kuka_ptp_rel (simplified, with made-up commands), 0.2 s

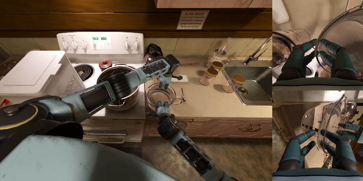R joints 17 21 -65 109 -15 -65 55, 449 12 105, 73 24 -64, 61 21 77, 12, tips 18 -12 131, 19 16 131, -19 17 131, -19 -13 132. L joints 60 -2 -54 41 37 -80 43, 617 51 115, 17 3 -98, -97 -15 -17, 4, tips 19 15 131, 19 -5 132, -19 -6 132, -19 13 131. Torso joints 914. Base. Head 25 54. Camera 119 20 690, 53 25 -81, 42 -91 -1

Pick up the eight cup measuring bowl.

R: GRIP(0.0)
R: SET_thumb({thumb_x 0.0, thumb_y 19.5, thumb_z -16.4})
R: SET_index({index_x 0.0, index_y -27.6, index_z -27.8})
R: SET_middle({middle_x 0.0, middle_y -27.5, middle_z -28.5})
R: SET_ring({ring_x 0.0, ring_y 28.0, ring_z -29.7})
L: PTP_REL {A1 -0.03, A2 0.04, A3 -0.01, A4 0.10, A5 -0.01, A6 -0.04, A7 0.04}
L: GRIP(0.0)
L: SET_thumb({thumb_x 0.0, thumb_y -19.3, thumb_z -8.7})
L: SET_index({index_x 0.0, index_y 23.4, index_z -18.4})
L: SET_middle({middle_x 0.0, middle_y 28.8, middle_z -18.5})
L: SET_ring({ring_x 0.0, ring_y -28.3, ring_z -17.2})
